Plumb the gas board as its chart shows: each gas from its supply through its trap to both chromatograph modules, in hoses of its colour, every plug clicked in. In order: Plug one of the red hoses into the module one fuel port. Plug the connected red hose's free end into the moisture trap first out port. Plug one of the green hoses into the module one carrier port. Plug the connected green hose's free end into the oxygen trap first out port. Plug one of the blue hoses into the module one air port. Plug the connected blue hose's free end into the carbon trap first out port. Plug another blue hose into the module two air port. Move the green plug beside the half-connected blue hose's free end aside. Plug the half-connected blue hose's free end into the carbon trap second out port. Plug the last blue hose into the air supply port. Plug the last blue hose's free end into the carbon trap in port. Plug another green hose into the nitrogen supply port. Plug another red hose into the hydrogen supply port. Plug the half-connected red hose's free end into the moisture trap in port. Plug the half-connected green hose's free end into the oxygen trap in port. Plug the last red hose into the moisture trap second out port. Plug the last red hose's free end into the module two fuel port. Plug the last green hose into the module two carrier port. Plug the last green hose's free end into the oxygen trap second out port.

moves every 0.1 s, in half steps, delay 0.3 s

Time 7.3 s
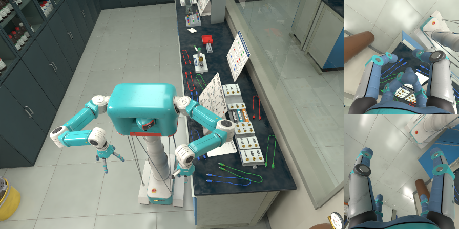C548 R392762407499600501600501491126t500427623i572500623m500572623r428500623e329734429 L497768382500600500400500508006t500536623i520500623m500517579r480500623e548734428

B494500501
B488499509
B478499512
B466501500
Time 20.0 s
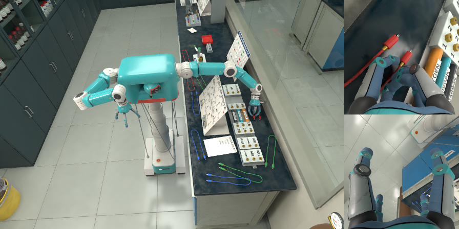C548 R405762484499600501600501503126t500427623i572500623m500572623r428500623e340734498 L633842546493576436491435424000t500485599i514500623m500515578r487500623e581756584

L500498500i494500500r509500499
Lr504500499
Li494500499r503500499
Li491500498r504500498
Li489500496r504500496
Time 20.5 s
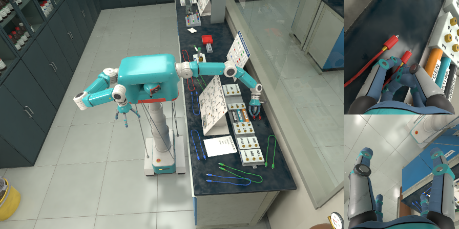C548 R405762484499600501600501503126t500427623i572500623m500572623r428500623e340734498 L633842546493576436491435424000t500485599i510500624m500515578r493500624e581755584

Li488500494
Li489500493
Li491500494r509500494
hold
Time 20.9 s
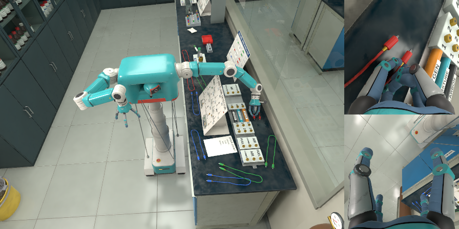C548 R405762484499600501600501503126t500427623i572500623m500572623r428500623e340734498 L633842546493576436491435424000t500485598i506500624m500515578r490500624e581755584

hold
L499490502
L499480502
L502468501
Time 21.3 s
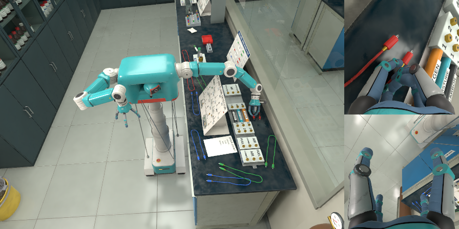C548 R405762484499600501600501503126t500427623i572500623m500572623r428500623e340734498 L633842546493576436491435424000t500485599i506500623m500515578r490500623e581756584

L500464500
L499476502
hold
hold
